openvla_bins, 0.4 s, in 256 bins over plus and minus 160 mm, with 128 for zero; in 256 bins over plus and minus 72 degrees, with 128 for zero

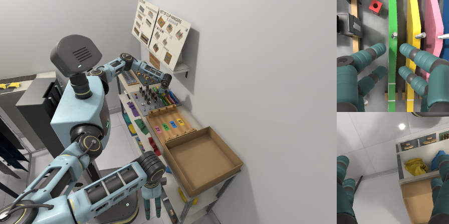R -67 320 622, -7 74 67, -20 -67 71, 112, tips 19 -66 131, 19 66 131, -19 66 131, -19 -66 131. L -56 -143 1376, -19 41 89, 89 -32 34, 17, tips 19 17 131, 19 -16 131, -19 -17 131, -19 17 131. Base. Camera 874, 7 -74 -67

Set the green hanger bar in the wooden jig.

128 128 128 128 128 128 255 128 128 128 128 128 128 128 128 128 128 128 128 128 136 135 128 128 128 14 128 124 127 128 132 127 128 131 128 128 125 127 128 128 128
